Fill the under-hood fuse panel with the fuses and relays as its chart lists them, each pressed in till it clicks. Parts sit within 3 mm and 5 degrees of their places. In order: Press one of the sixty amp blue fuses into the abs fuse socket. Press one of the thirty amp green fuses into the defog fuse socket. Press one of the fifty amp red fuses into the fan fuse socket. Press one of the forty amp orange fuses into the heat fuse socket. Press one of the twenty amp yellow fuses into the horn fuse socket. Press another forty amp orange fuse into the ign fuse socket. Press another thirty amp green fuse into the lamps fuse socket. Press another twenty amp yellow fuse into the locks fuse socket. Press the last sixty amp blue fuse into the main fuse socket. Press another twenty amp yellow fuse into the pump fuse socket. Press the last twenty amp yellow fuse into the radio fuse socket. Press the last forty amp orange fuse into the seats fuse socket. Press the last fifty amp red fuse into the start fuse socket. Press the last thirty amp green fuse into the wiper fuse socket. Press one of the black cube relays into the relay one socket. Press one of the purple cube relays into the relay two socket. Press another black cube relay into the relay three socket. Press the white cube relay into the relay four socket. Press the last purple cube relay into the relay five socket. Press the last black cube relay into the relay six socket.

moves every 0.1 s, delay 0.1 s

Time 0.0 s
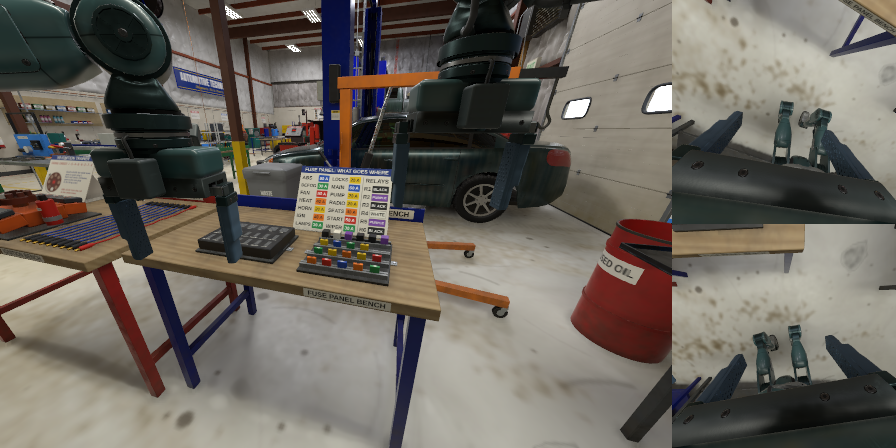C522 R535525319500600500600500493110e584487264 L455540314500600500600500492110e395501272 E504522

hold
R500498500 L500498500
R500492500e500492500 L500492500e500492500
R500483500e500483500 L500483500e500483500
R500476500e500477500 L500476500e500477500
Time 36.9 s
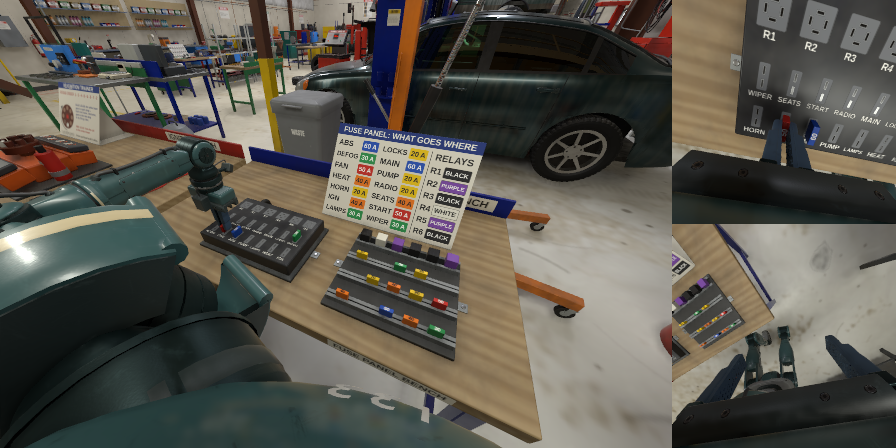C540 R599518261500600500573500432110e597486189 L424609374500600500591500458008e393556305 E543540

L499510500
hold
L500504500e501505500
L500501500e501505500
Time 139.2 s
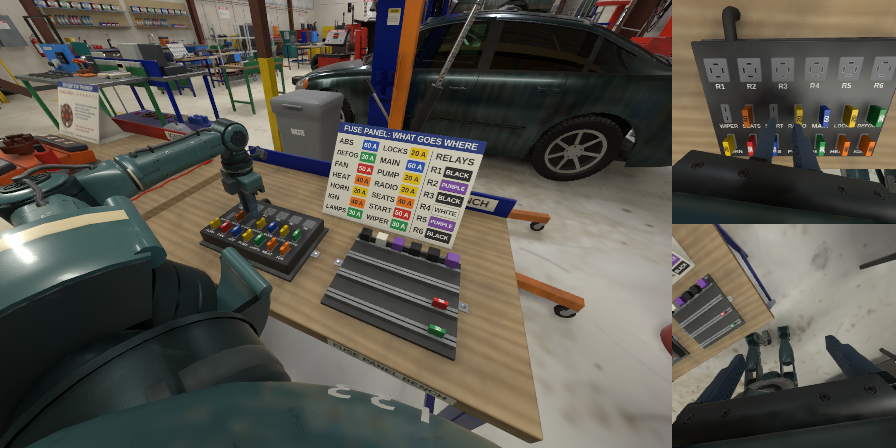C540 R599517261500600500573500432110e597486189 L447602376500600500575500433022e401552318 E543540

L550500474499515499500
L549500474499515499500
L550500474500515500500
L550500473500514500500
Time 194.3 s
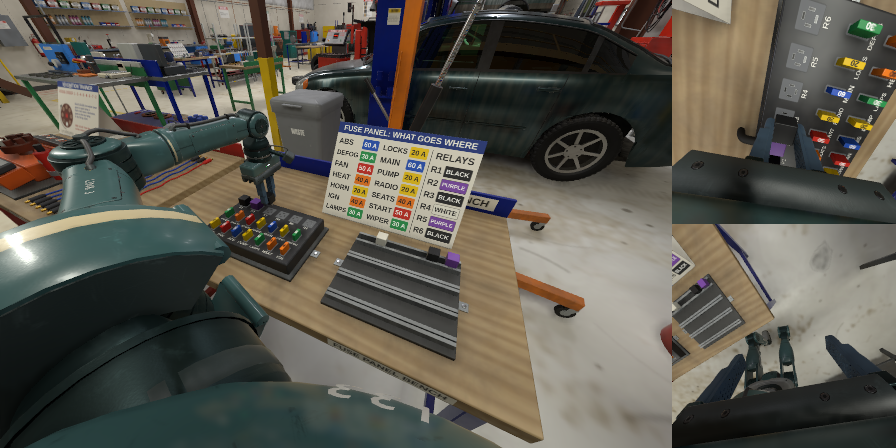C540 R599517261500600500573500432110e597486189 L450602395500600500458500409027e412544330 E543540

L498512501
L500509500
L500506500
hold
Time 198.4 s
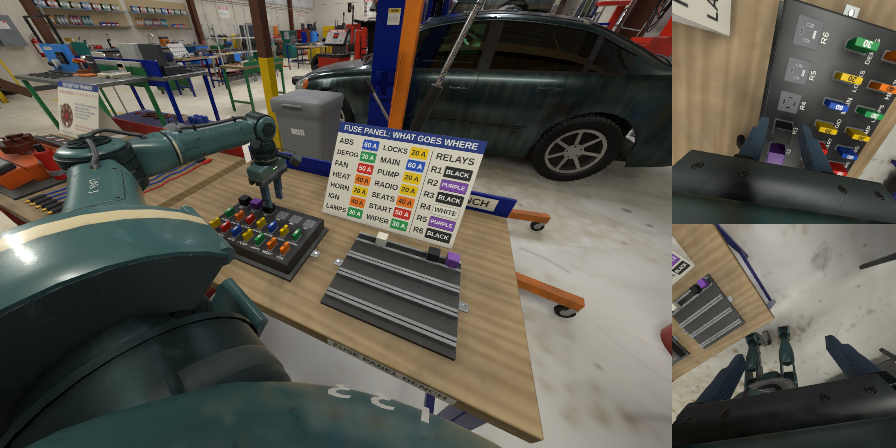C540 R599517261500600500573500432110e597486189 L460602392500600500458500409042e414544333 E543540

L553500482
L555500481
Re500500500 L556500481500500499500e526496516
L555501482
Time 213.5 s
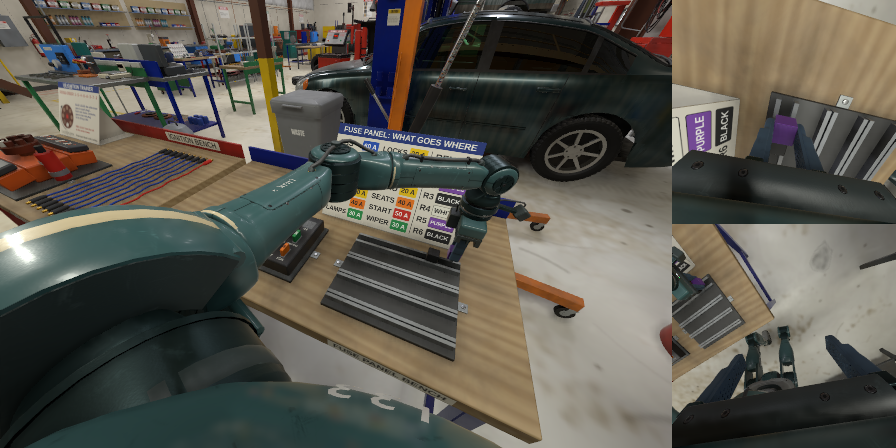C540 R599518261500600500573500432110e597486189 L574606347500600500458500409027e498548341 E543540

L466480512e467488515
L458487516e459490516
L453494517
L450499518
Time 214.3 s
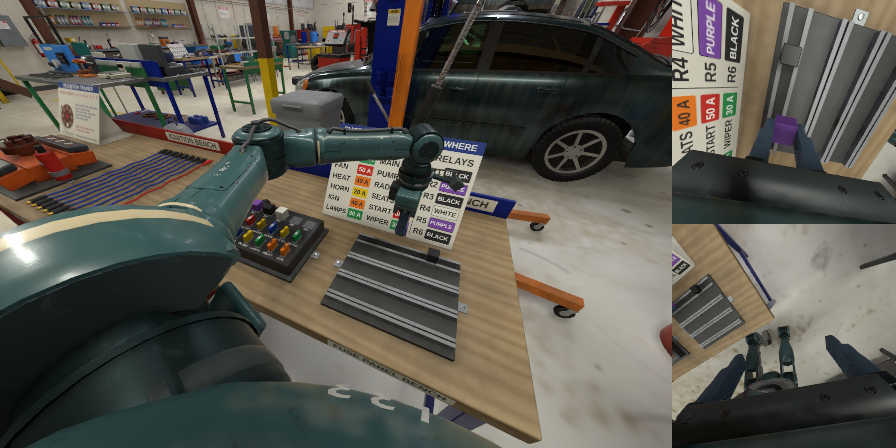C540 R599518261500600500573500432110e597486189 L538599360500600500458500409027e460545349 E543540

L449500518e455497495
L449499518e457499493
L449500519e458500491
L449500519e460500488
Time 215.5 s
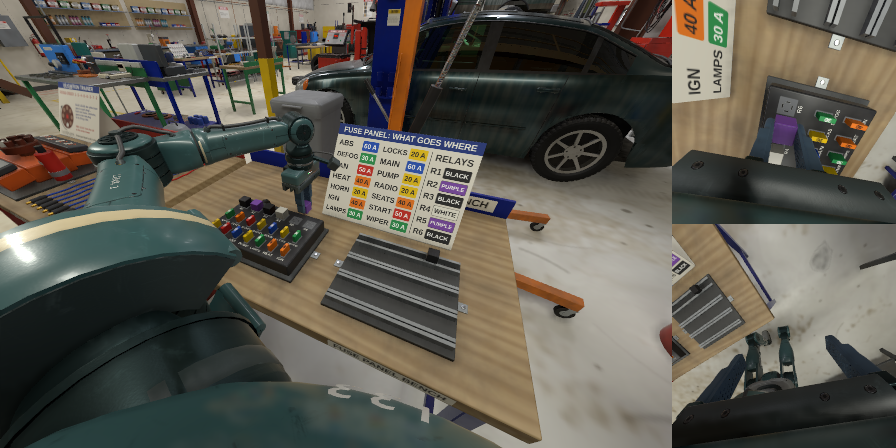C540 R599518261500600500573500432110e597486189 L476600383500600500458500409027e417545335 E543540

L487513505
L495513502
L498512500
L500510500
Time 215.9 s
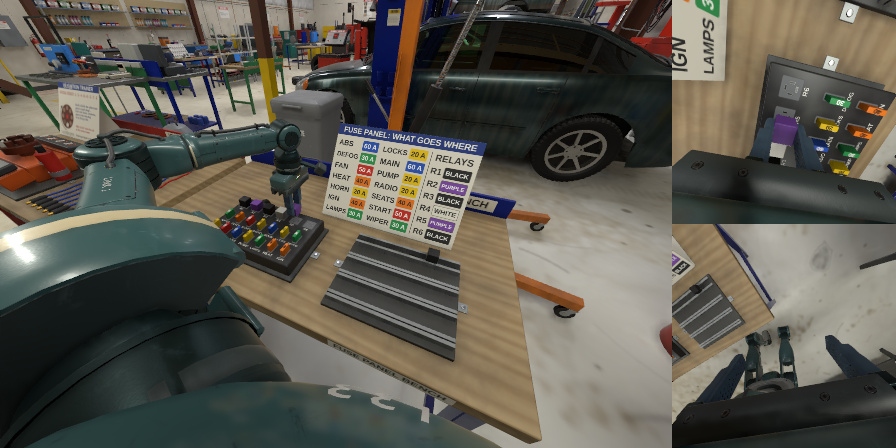C540 R599518261500600500573500432110e597486189 L471605385500600500458500409027e416545334 E543540

L500507500
hold
hold
hold
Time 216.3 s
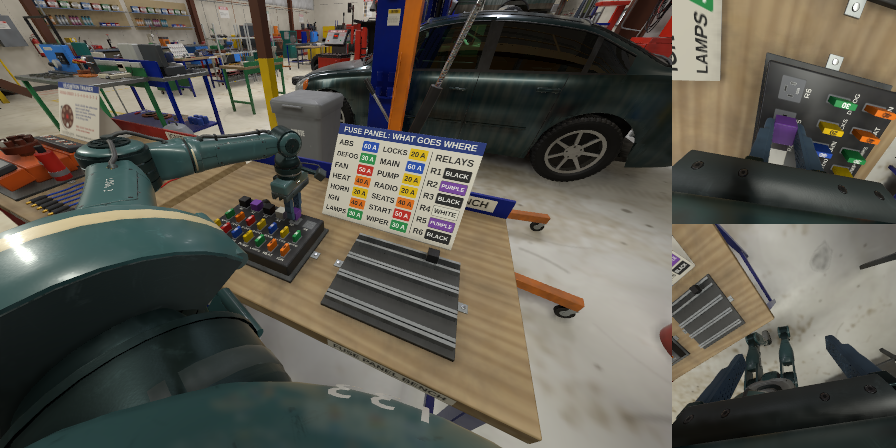C540 R599518261500600500573500432110e597486189 L471607385500600500458500409027e416546334 E543540

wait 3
L501501500
L501502500
L500504500
L500505500
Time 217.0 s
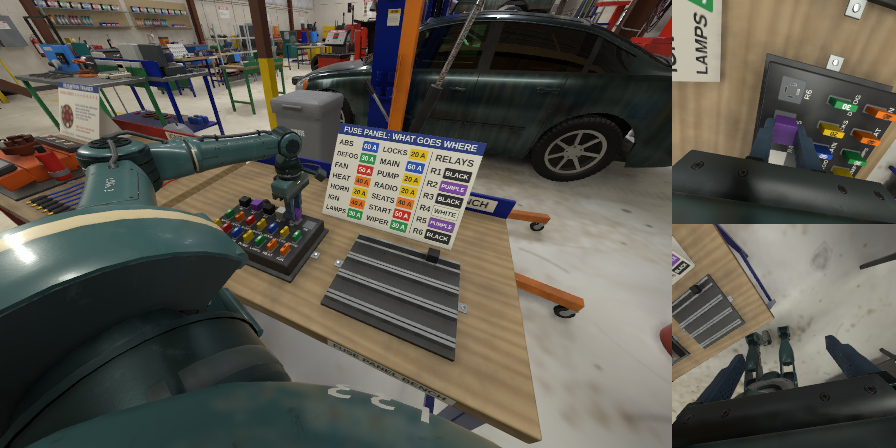C540 R599518261500600500573500432110e597486189 L471608385500600500458500409027e416546334 E543540

L500505500
L500505499
L500506499
L500508499
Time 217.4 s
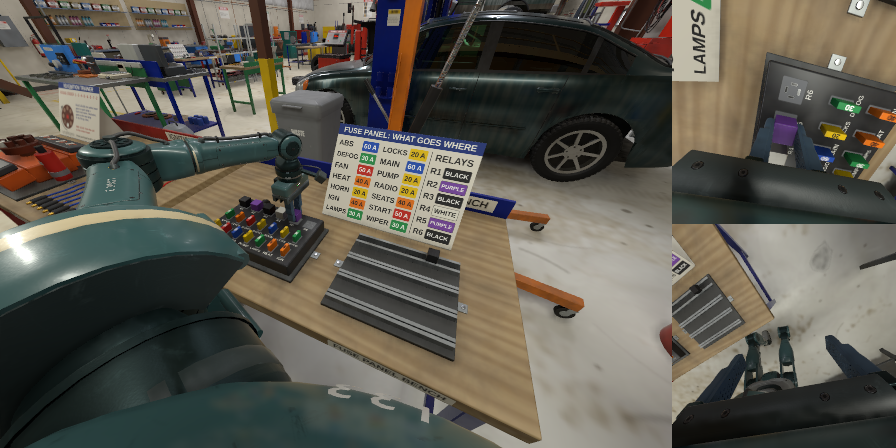C540 R599518261500600500573500432110e597486189 L471609385500600501458500409027e416546334 E543540

L500509499
L500510499
L500511499
hold
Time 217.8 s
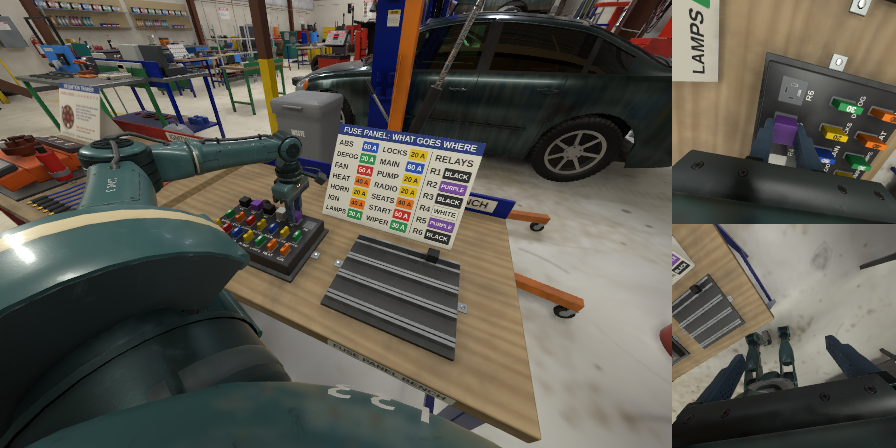C540 R599518261500600500573500432110e597487189 L471611385500600501458501409027e416546335 E543540

L500505499
L500502499
L500500499
L501498499
hold
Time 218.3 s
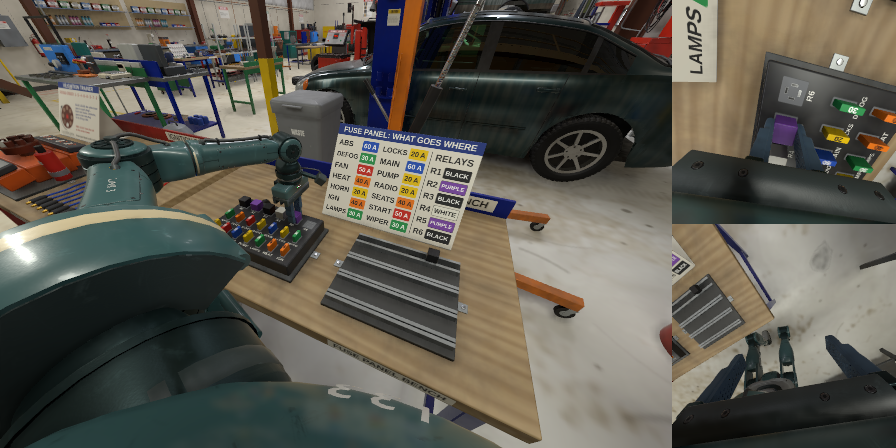C540 R599518261500600500573500432110e597486189 L471611385500600500458500409027e416546334 E543540

hold
L500499500500500500500
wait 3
L500500500500500500510
hold
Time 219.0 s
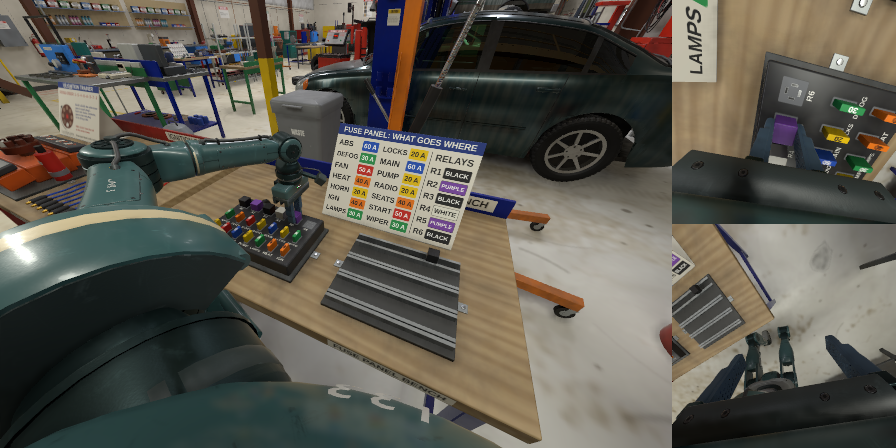C540 R599518261500600500573500432110e597486189 L471611385500600500458500409028e416546334 E543540

hold
hold
L500499499
L500495499
L501491500
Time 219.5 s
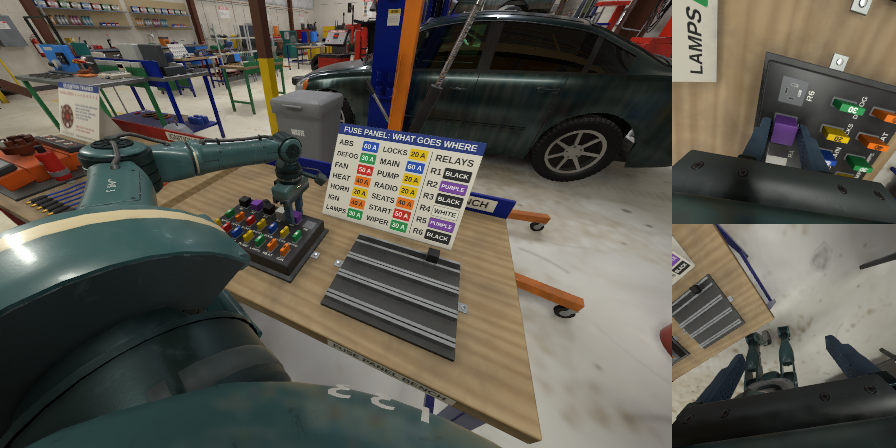C540 R599518261500600500573500432110e597486189 L471610385500600500458500409037e416546334 E543540

L501487500
L502485500
L506486498
L514490495499500500505
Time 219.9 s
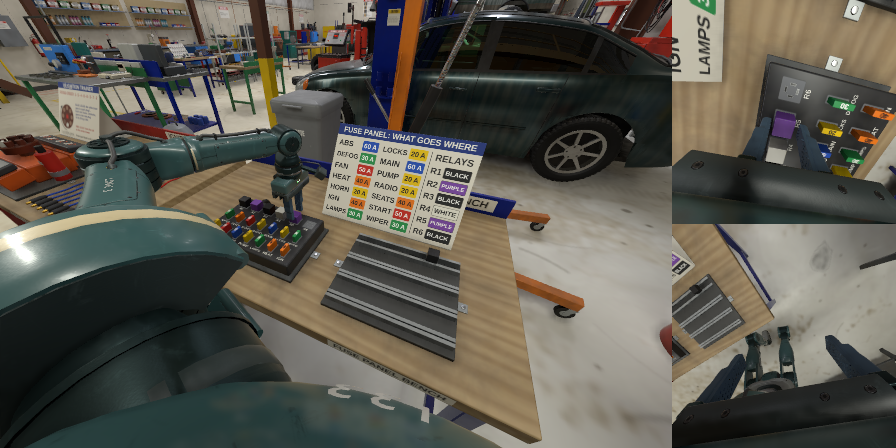C540 R599518261500600500573500432110e597486189 L472605385500600500458500409037e416545334 E543540

L526494491
L537498487
L546500484
L551500482
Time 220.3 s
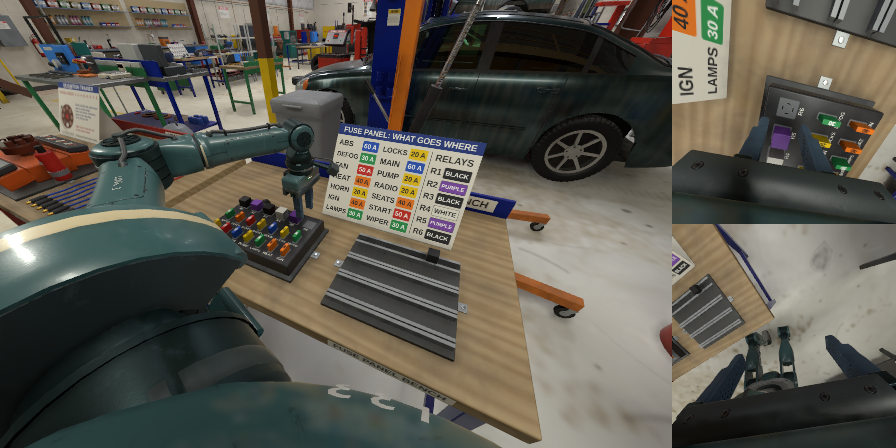C540 R599518261500600500573500432110e597486189 L484603380500600500458500409042e423546339 E543540

L553500481
L554500481e535499516
L554501481
L553500482
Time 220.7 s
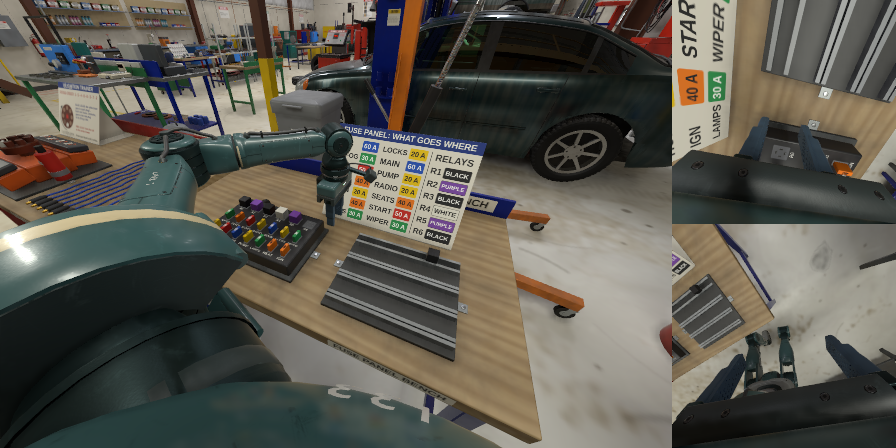C540 R599518261500600500573500432110e597486189 L506602372500600500458500409042e439546346 E543540

L553501481
L554500481
L554500481
L554500481501500499500
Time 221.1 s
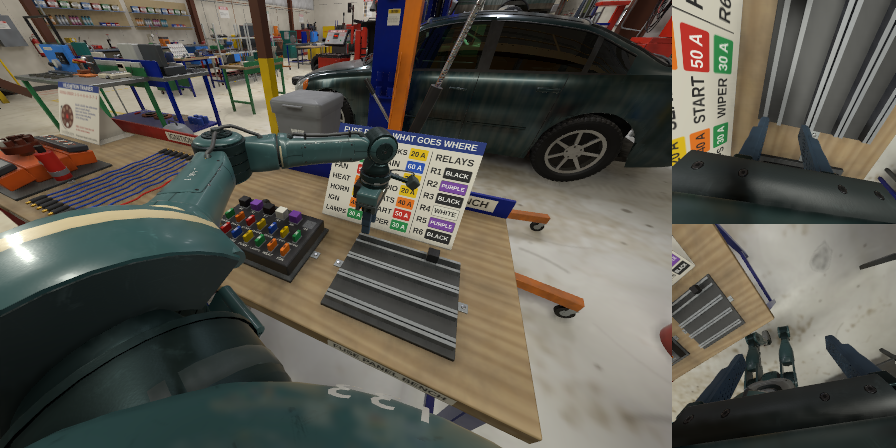C540 R599518261500600500573500432110e597486189 L529603364499600499458499409042e458548349 E543540

L554500481e549498499
L553501482
L550502483
L544506484
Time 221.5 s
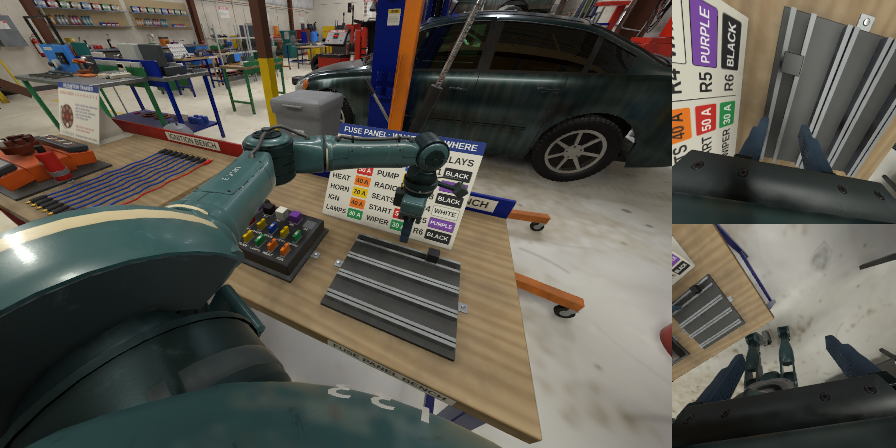C540 R599518261500600500573500432110e597486189 L551603356500600500458500409042e479548347 E543540

L533510488
L522512492
L512512496
L505511498
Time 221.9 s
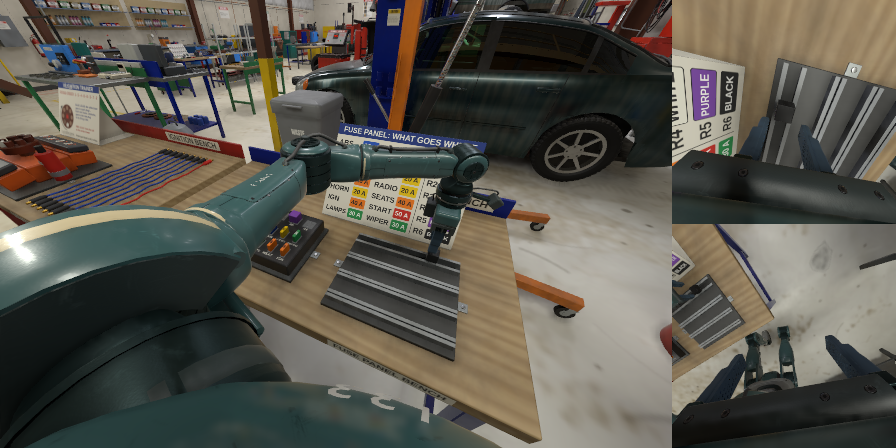C540 R599518261500600500573500432110e597486189 L564607351500600500458500409042e490550344 E543540

L501509500
L500506500
hold
L500501500
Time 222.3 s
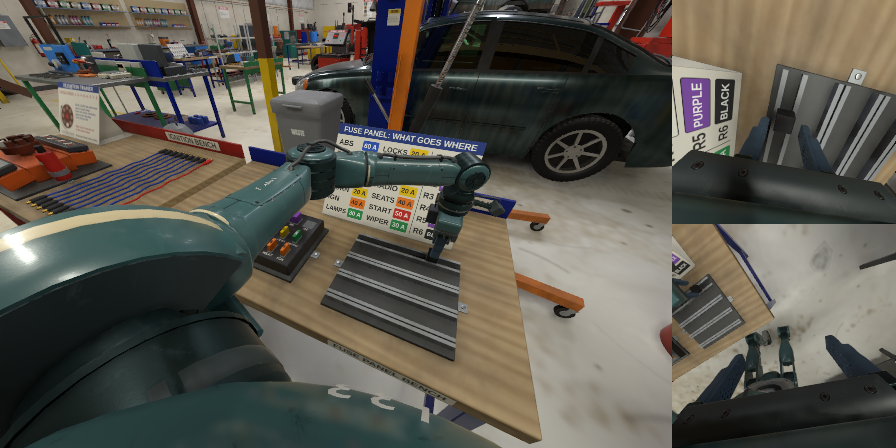C540 R599518261500600500573500432110e597486189 L565610351500600500458500409042e490552344 E543540

hold
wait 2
L500506500
L499512500500500500493
L499515500
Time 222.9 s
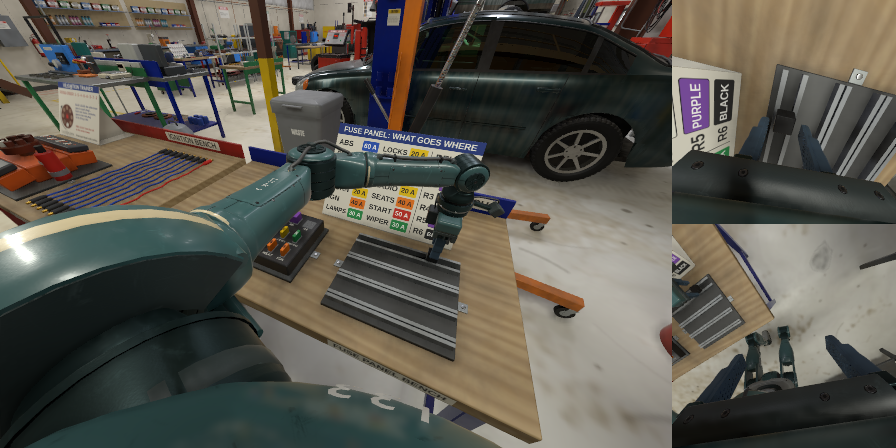C540 R599518261500600500573500432110e597486189 L565612351500600500458500409042e490553344 E543540

L500514501
L500508500
L500503500
hold
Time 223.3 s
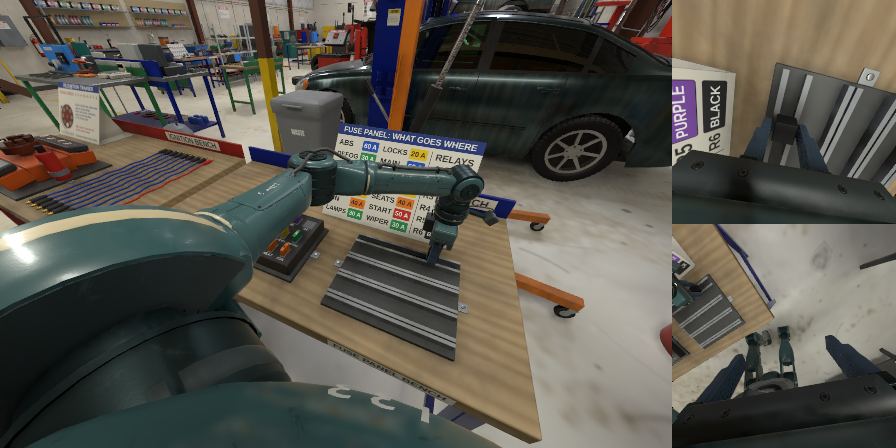C540 R599518261500600500573500432110e597486189 L565616351500600500458500409035e490555343 E543540

L500500500500500500465
hold
hold
hold
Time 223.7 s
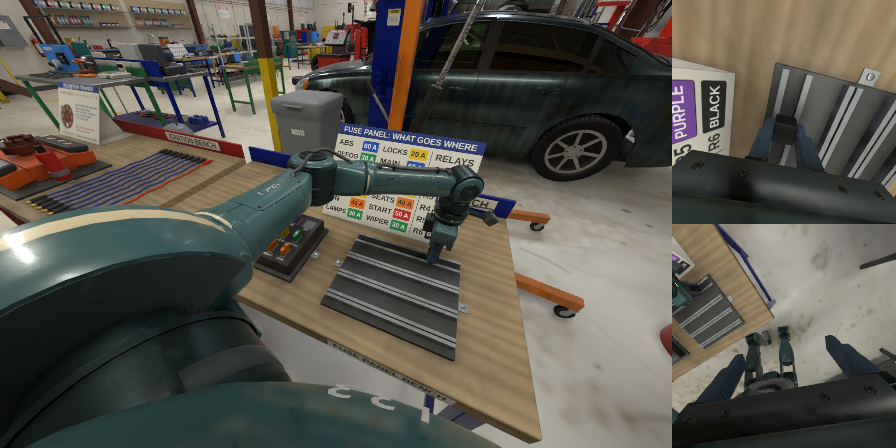C540 R599518261500600500573500432110e597486189 L565616351500600500458500409027e490555343 E543540

hold
hold
L500496500
L500491500
L500484500e500488502
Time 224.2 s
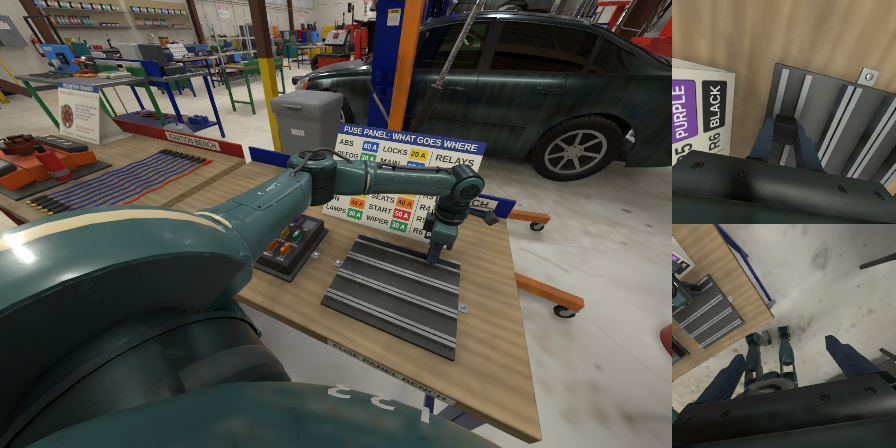C540 R599518261500600500573500432110e597486189 L565615351500600500458500409027e490554343 E543540

L499479501e498487502
L495474502e494488503
L488474504e488489505
L477476508e476489508
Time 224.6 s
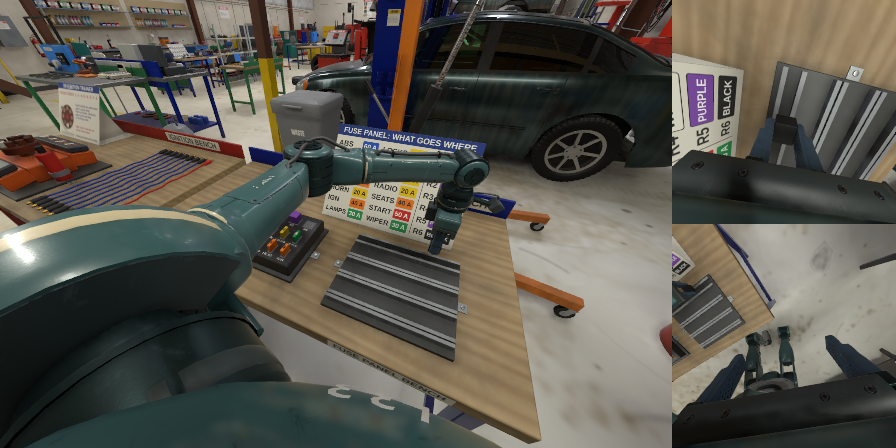C540 R599519261500600500573500432110e597487189 L562605352500600500458500409027e487550345 E543540

L467480512e468489510
Re499501500 L458486515
L452493516
L450496516
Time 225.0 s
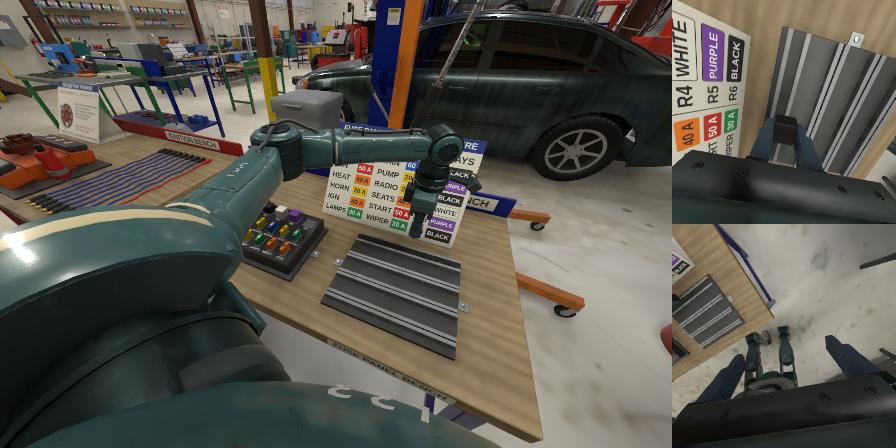C540 R599518261500600500573500432110e597486189 L546598358501600501458501409027e470545349 E543540

L450500516
L450500517
L449501517
L449500517
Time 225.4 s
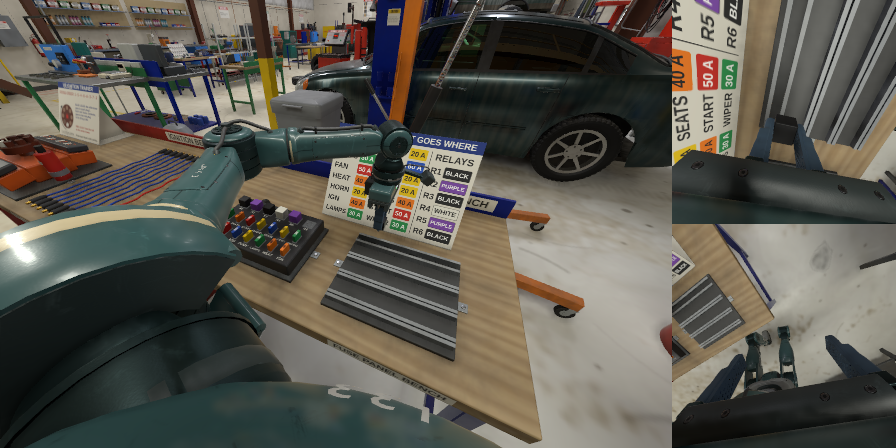C540 R599518261500600500573500432110e597486189 L524598365500600500458501409027e451546348 E543540

L449500517
L449499517
L449500517
L450500517
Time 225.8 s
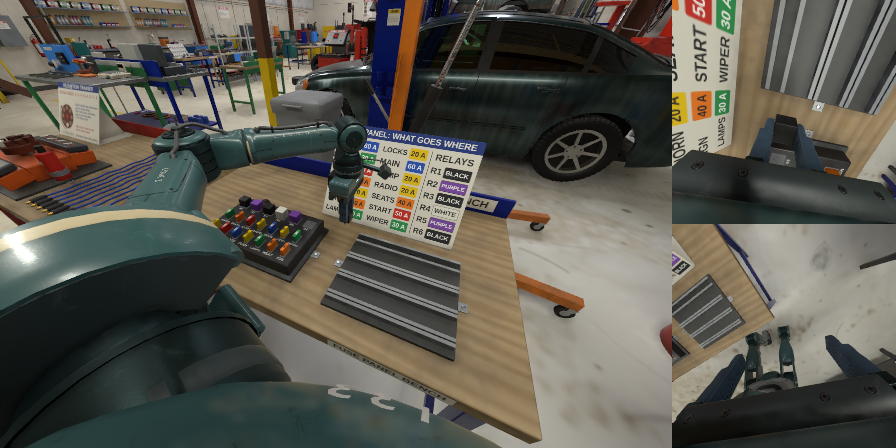C540 R599518261500600500573500432110e597486189 L503598372501600500458501409027e433546344 E543540

L452501516
L459503514
L466507512500500501500
L478511508
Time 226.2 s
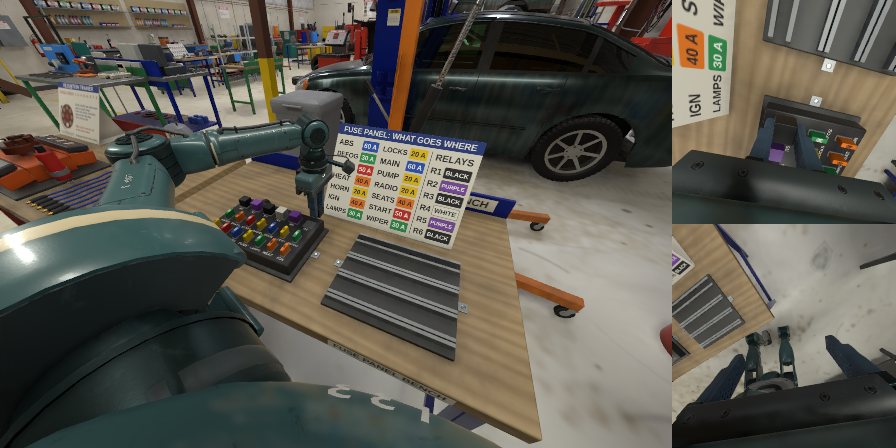C540 R599518261500600500573500432110e597486189 L485600379500600500458500409027e422546338 E543540

L487513504
L495513501
L498513500
L500510500
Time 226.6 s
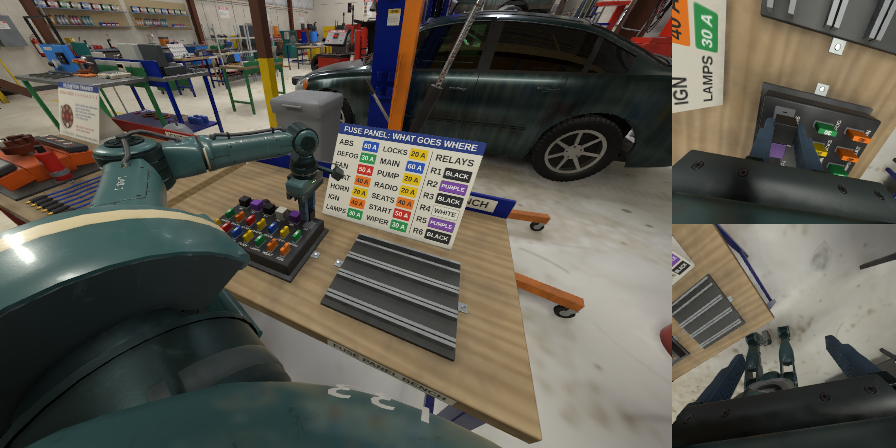C540 R599518261500600500573500432110e597486189 L482606380500600500458500409027e420546337 E543540

L501506500
hold
L500501500
hold
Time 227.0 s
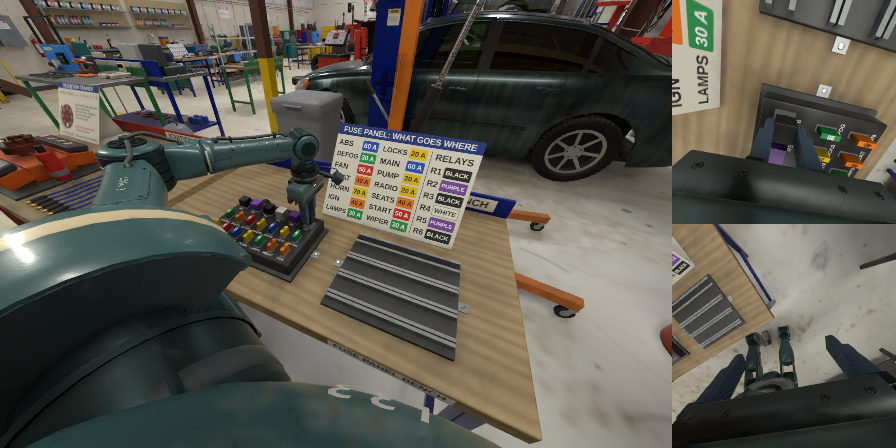C540 R599518261500600500573500432110e597486189 L482607380500600500458500409027e420547337 E543540

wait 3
L500501501
L500502501
L500504500
L500505500
L500505500
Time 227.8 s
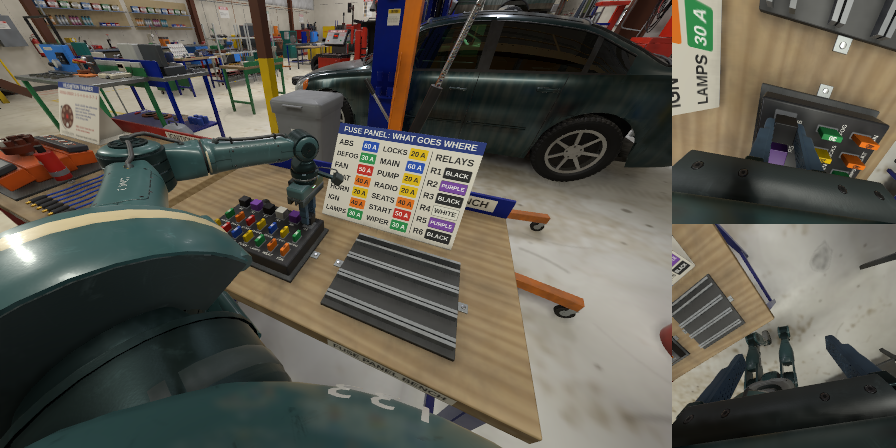C540 R599518261500600500573500432110e597486189 L482608380500600500458500409027e420547337 E543540

L500506500
L500507500
L500508500
L500509500
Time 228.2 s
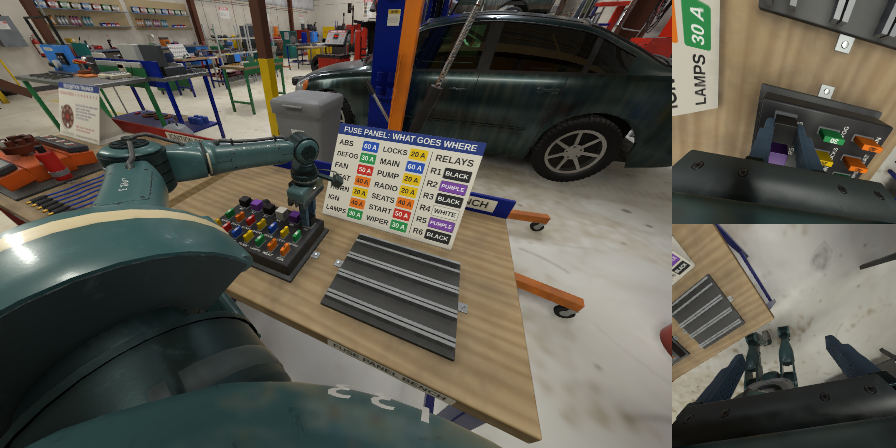C540 R599518261500600500573500432110e597486189 L482609380500600501458500409027e421547337 E543540

L500510500
L500512500
hold
L500505500
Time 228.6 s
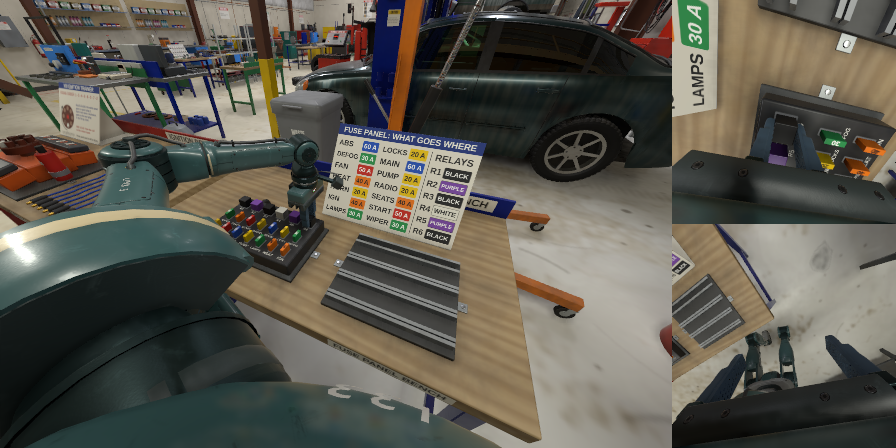C540 R599518261500600500573500432110e597486189 L482611380500600500458500409027e421548338 E543540

L500503500
L500500500
L500499500
L500498500
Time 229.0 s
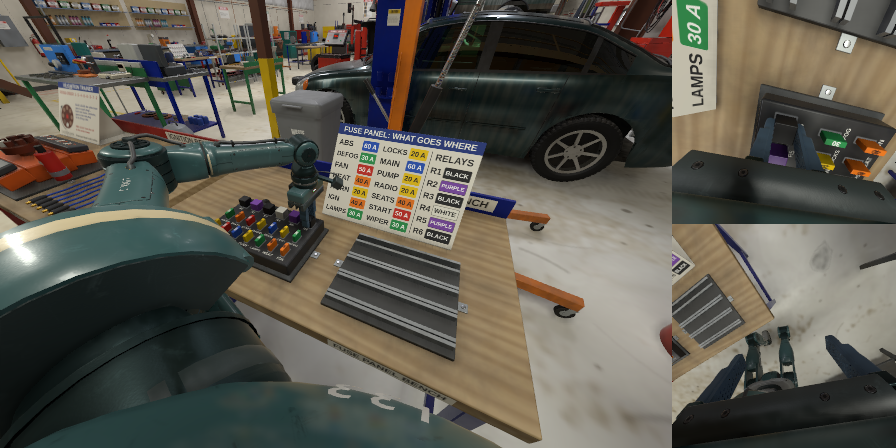C540 R599518261500600500573500432110e597486189 L482611380500600500458500409027e420547337 E543540

hold
hold
L500500500
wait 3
L500500500500500500510
hold
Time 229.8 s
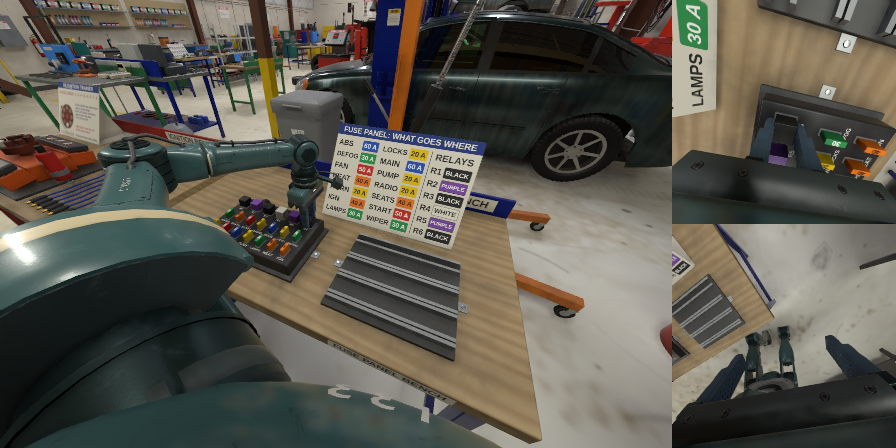C540 R599518261500600500573500432110e597486189 L482611380500600500458500409028e420547337 E543540

hold
hold
L500497500
L500488500
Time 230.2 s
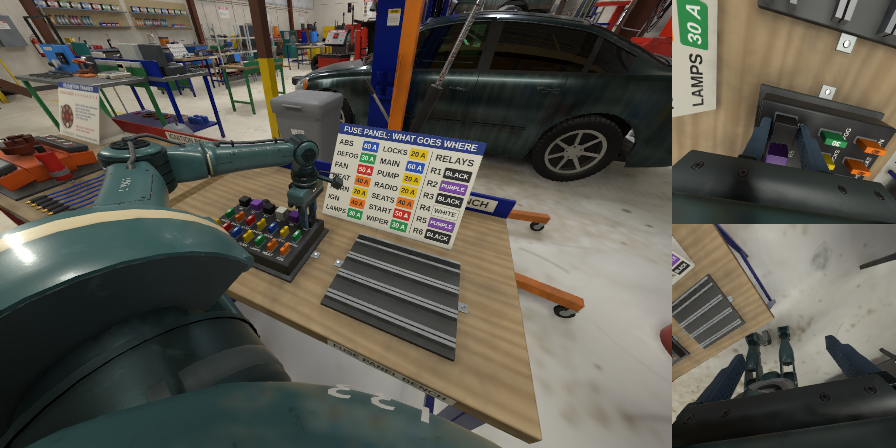C540 R599518261500600500573500432110e597486189 L482610380500600500458500409037e420547337 E543540

L501476499500500500540
L503463498500500500540
L508455495500500500540
L518455487500500500540
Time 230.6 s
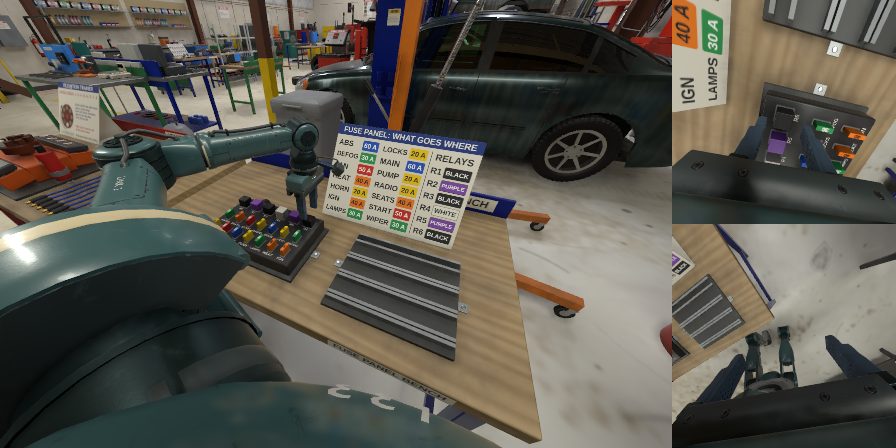C540 R599518261500600500573500432110e597486189 L483596379500600500458500409057e421545337 E543540

L527461480499500500540
L530471478499500500540
L529481479500500500535
L523488483
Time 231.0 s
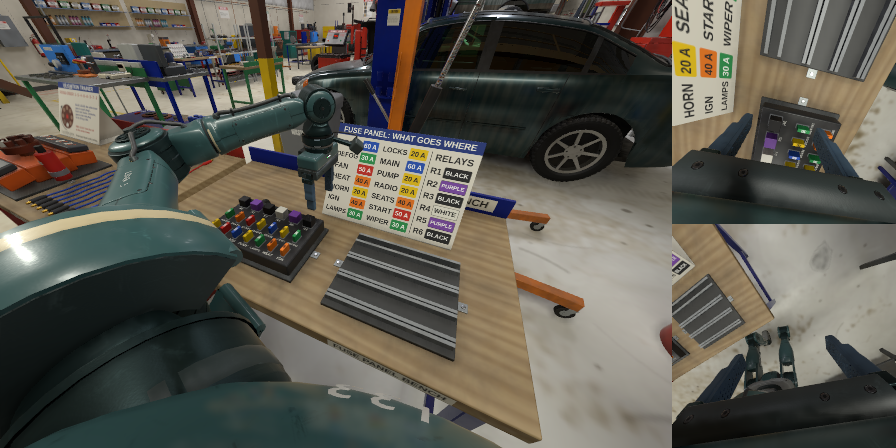C540 R599518261500600500573500432110e597486189 L495583370500600500458500409093e427544341 E543540

L516492488
L510495492
L507497495
L504498497
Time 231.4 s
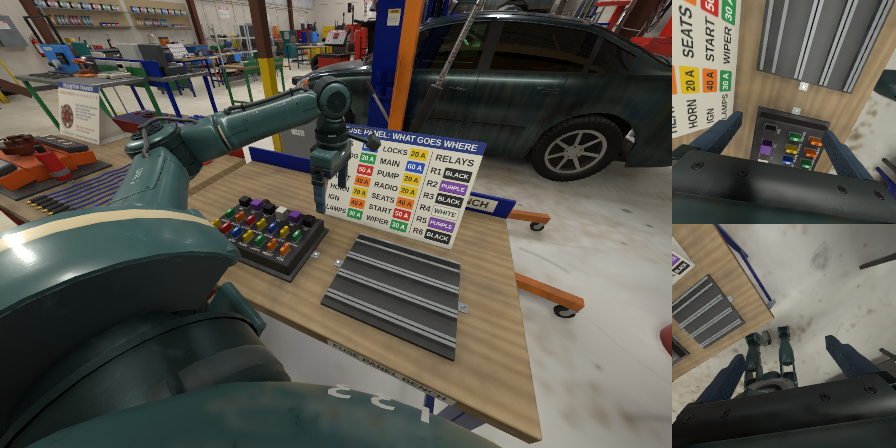C540 R599518261500600500573500432110e597486189 L500580366500600500458500409110e430543343 E543540

hold
hold
hold
hold
